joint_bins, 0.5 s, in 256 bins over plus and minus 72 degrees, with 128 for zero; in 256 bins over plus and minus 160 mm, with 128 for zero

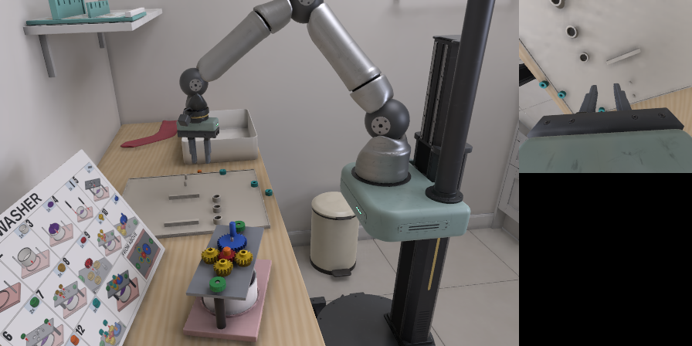R joints 39 35 38 100 -26 53 -65, 552 -96 920, 0 0 -100, 97 -26 0, 30. Torso joints 486. Base. Camera 489 995 1372, -9 -90 -42, -99 11 -3

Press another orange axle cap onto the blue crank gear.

144 143 129 111 119 134 92 69 128 128 128 128
